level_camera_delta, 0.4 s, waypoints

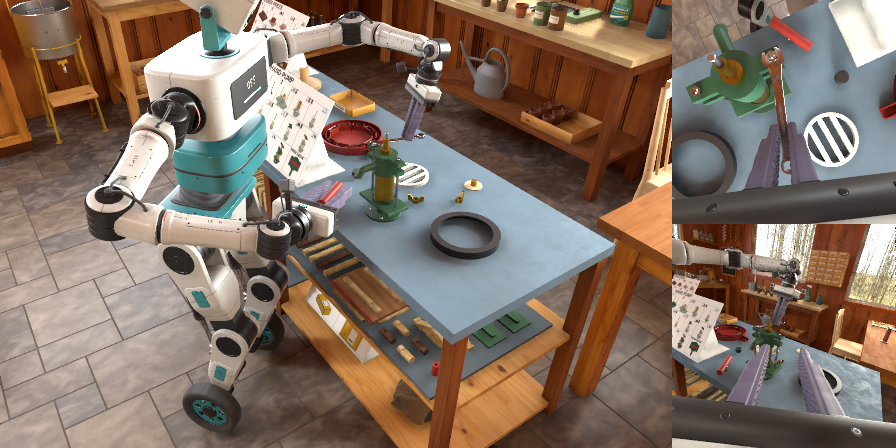R -5 700 1087, 46 14 88, 89 0 -46, 40. L 206 815 1564, -25 97 -7, -30 -1 95, 12. Base. Camera 1037, -1 59 81, 100 1 0

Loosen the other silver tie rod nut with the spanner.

R500500500500500500500 L496500505499497501488 B500500500
